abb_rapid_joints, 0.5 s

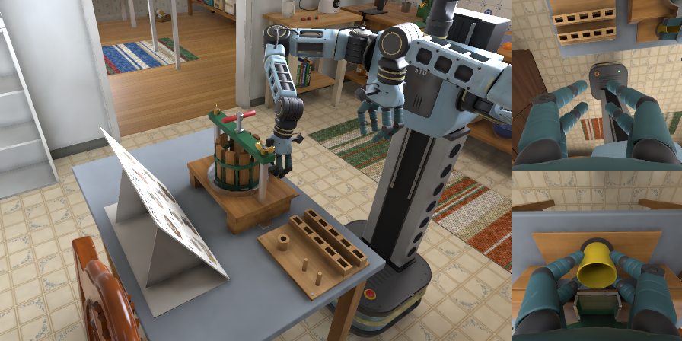R joints 91 50 -112 116 -111 66 163, 447 -174 36, 20 0 -98, 0 100 0, 32, tips 19 -24 130, 19 25 130, -19 24 130, -19 -24 130. L joints 115 40 -87 119 -64 97 -16, 350 99 294, 0 0 -100, -12 -99 0, 26, tips 19 21 131, 19 -21 131, -19 -21 131, -19 21 131. Torso joints 630. Base. Camera 1048 572 734, -47 -66 -59, -83 56 4
T_ROB_R: MoveAbsJ [90.6,49.6,-112.3,116.0,-111.4,66.2,162.5], vmax, fine, tool0;
T_ROB_R: g_MoveTo 32.2;
T_ROB_R: Set_thumb [18.8,-23.8,130.2];
T_ROB_R: Set_index [18.6,24.6,130.4];
T_ROB_R: Set_middle [-18.6,24.3,130.3];
T_ROB_R: Set_ring [-18.6,-24.0,130.2];
T_ROB_L: MoveAbsJ [114.8,40.2,-86.9,119.1,-64.1,97.1,-15.8], vmax, fine, tool0;
T_ROB_L: g_MoveTo 25.6;
T_ROB_L: Set_thumb [18.9,21.1,131.4];
T_ROB_L: Set_index [18.6,-20.7,130.7];
T_ROB_L: Set_middle [-18.6,-20.8,131.5];
T_ROB_L: Set_ring [-18.6,20.9,130.7];
Set_torso [630.1];
Set_base [0.0,0.0,0.0];

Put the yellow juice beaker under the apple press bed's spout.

T_ROB_R: MoveAbsJ [90.6,49.7,-112.3,116.0,-111.5,66.1,162.5], vmax, fine, tool0;
T_ROB_R: g_MoveTo 61.5;
T_ROB_R: Set_thumb [18.8,-39.0,131.3];
T_ROB_R: Set_index [18.6,38.8,131.5];
T_ROB_R: Set_middle [-18.6,39.1,131.2];
T_ROB_R: Set_ring [-18.6,-38.8,131.1];
T_ROB_L: MoveAbsJ [114.8,40.2,-86.9,119.1,-64.1,97.2,-15.9], vmax, fine, tool0;
T_ROB_L: g_MoveTo 25.7;
T_ROB_L: Set_index [18.6,-21.5,130.3];
T_ROB_L: Set_middle [-18.6,-20.7,131.5];
T_ROB_L: Set_ring [-18.6,21.3,130.7];
Set_base [0.0,-0.1,0.0];
